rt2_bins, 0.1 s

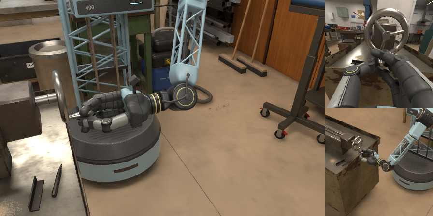R 768 -199 810, -1 -100 -1, -100 1 2, 3, tips 0 -10 175, 30 -12 170, 0 16 178, -30 -2 175. Camera 1409 -251 1223, -78 33 -53, 39 92 0

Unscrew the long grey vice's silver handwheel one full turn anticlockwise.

0 124 128 128 128 128 128 255 128 128 128 128 129 128 128 128 127 128 128 128
